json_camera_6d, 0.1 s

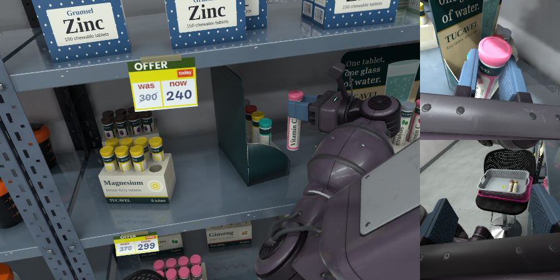R 561 5 604, -90 34 -27, -42 -49 77, 94. L 199 -77 739, -76 -19 62, 63 -46 63, 28. Camera 555, -8 -85 -52
{"right": {"position": [0.561, 0.005, 0.604], "rotation": [-0.130, -0.805, -0.578, -0.416, -0.485, 0.769], "gripper": 0.094}, "left": {"position": [0.199, -0.077, 0.739], "rotation": [-0.164, -0.869, -0.467, 0.632, -0.456, 0.627], "gripper": 0.028}}

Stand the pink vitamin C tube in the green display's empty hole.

{"right": {"position": [0.561, 0.005, 0.604], "rotation": [-0.130, -0.805, -0.578, -0.416, -0.486, 0.769], "gripper": 0.094}, "left": {"position": [0.196, -0.104, 0.789], "rotation": [-0.167, -0.867, -0.470, 0.598, -0.468, 0.651], "gripper": 0.000}}
